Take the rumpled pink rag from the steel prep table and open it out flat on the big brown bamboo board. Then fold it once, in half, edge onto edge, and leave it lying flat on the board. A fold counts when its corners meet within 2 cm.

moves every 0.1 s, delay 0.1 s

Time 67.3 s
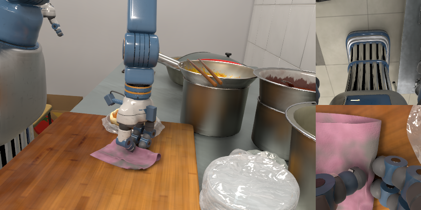C520 R490582400499600499554501584005t500486613i515514615m485513615e478462438 L374541567500600500600500493114t500572616i515429617m485429617e341436518

R498499497513500491500t500498501i500501501
R498499497515500490500m500501501
R499498498515500490500t500497502i500502501m500502501
R499498498514500491500e492508477
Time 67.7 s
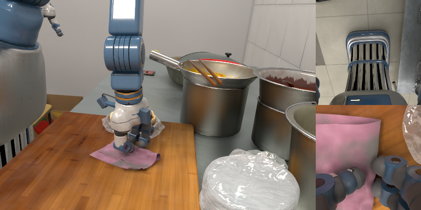C520 R489582399512597520552477582007t500485613i515514616m485514616e473461427 L374541566500600500600500493114t500572616i515429617m485429617e341436518

R499499498509500494500t500496502i500503501m500503501
Rt500495502i500503501
R500501500501500500500t500495503m500502501
Rt500495503
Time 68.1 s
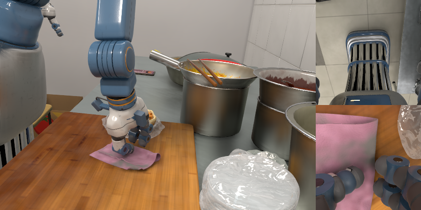C520 R489581398519593530550464579011t500483614i515517617m485517617e471464420 L374541567500600500600500493114t500572616i515429617m485429617e341436518

R500501500t500495503
R500499500496500502500t500494503
R500495500492500505500
R500495500493500505500t500494502
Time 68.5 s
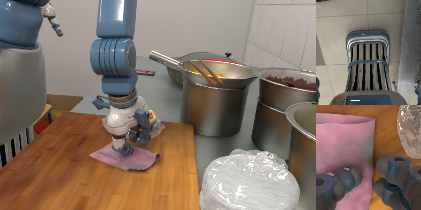C520 R489580398517595527551468580014t500481616i515518617m485517617e471463421 L374541566500600500600500493114t500572616i515429617m485429617e341436518

Rt500498500
R499500500499500501500t500502499
hold
Rt500501499i500502500m500502500
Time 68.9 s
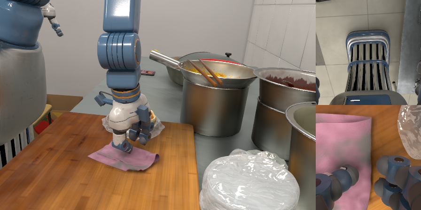C520 R489580398514597522552474581017t500478617i515518617m485517617e472461425 L374541566500600500600500493114t500572616i515429617m485429617e341436518

R500499500498500501500t500495499i500507500m500508500
R501499498494499503500t500489499i500513500m500513500
R501500497492499505500t500486500i500515500m500515500
R501500498492499505500m500512500
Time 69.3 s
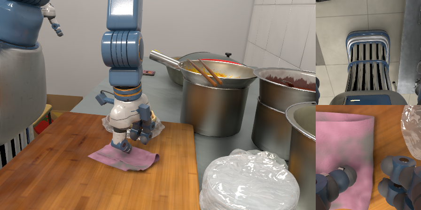C520 R489579398511598517552480583028t500474616i515525617m485524617e473460427 L374541566500600500600500493114t500572616i515429617m485429617e341436518

R501499498492498505500t500493500
R501500498492498505500
R500501499492499505500
R500501499492499505500
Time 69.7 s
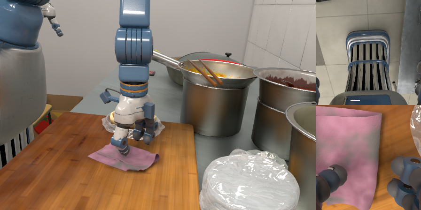C520 R490579397503600504551495586046t500465616i515534617m485534617e475460433 L374541566500600500600500493114t500572616i515429617m485429617e341436518

R501501499494499504500
R500503499
R500505499
R500505499
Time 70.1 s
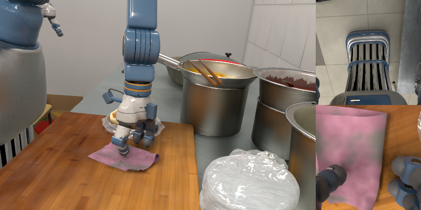C520 R490580397498600497550503586047t500465616i515534617m485534617e478461438 L374541567500600500600500493114t500572616i515429617m485429617e341436518

R500505500
R500504500
R500503500
hold
